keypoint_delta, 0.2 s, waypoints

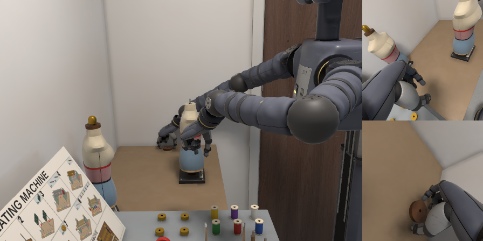R -97 665 1724, 1 98 21, -100 0 3, 38, tips 15 10 124, 15 82 125, 6 44 75, -10 40 66, -21 39 60. L 48 418 1030, 15 97 21, 81 0 -59, 10, tips 14 -29 124, 15 -66 126, 6 -44 74, -10 -40 66, -21 -39 60. Base. Camera 680, -1 29 96, 100 3 0

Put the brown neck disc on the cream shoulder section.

R500501501494500498507500499t500505500i500497500m499500500r500500500l500500499 L500500501503500497496500502t500500500i500500500m500500500r500500500l499500499 B500500500
